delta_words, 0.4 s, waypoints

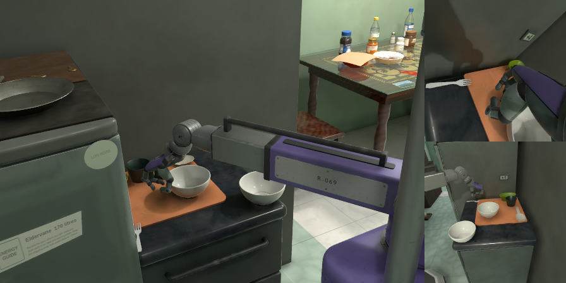R -200 725 1119, -1 99 -10, -87 5 49, 4, tips 18 31 103, 18 64 105, 7 36 86, -8 31 78, -18 32 70. Camera 827, -2 45 89, 100 5 0

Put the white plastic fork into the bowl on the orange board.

R left 39 down 28 near 75 tipaway 7 ccw 23 tipleft 8 open 2t500499501i499502501m499500501r500500500l501500501
